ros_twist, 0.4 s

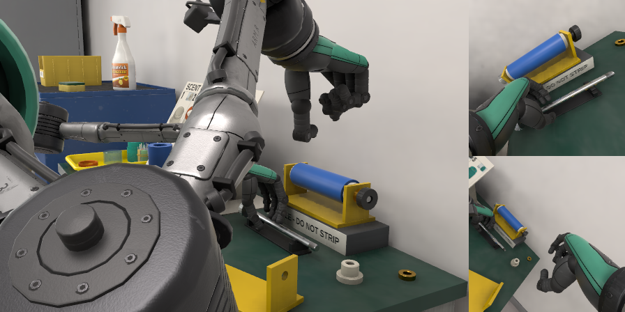R 499 -290 249, 30 4 -95, 94 13 30, 23, tips 16 21 107, 16 73 108, 6 43 74, -10 40 66, -22 39 59. L 651 -24 27, 11 -19 -98, -97 18 -14, 27, tips 15 -26 125, 21 -67 125, 4 -68 125, -12 -68 122, -28 -70 109. Base. Camera 39 -686 342, 61 77 -20, 78 -62 0

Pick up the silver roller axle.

right_twist: {linear: {x: 0.000, y: 0.000, z: 0.000}, angular: {x: 0.00, y: 0.00, z: 0.00}}
right_gripper: {position: 0.023}
right_thumb: {thumb_x: 0.000, thumb_y: 0.000, thumb_z: 0.000}
right_index: {index_x: 0.000, index_y: 0.000, index_z: 0.000}
right_middle: {middle_x: 0.000, middle_y: 0.000, middle_z: 0.000}
right_ring: {ring_x: 0.000, ring_y: 0.000, ring_z: 0.000}
right_little: {little_x: 0.000, little_y: 0.000, little_z: 0.000}
left_twist: {linear: {x: 0.000, y: -0.001, z: -0.003}, angular: {x: 0.00, y: 0.00, z: 0.00}}
left_gripper: {position: 0.019}
left_thumb: {thumb_x: 0.000, thumb_y: -0.012, thumb_z: 0.000}
left_index: {index_x: 0.000, index_y: 0.012, index_z: 0.000}
left_middle: {middle_x: 0.000, middle_y: 0.012, middle_z: 0.000}
left_ring: {ring_x: 0.000, ring_y: 0.014, ring_z: 0.000}
left_little: {little_x: 0.000, little_y: 0.011, little_z: 0.000}
cmd_vel: {linear: {x: 0.000, y: 0.000}, angular: {z: 0.000}}
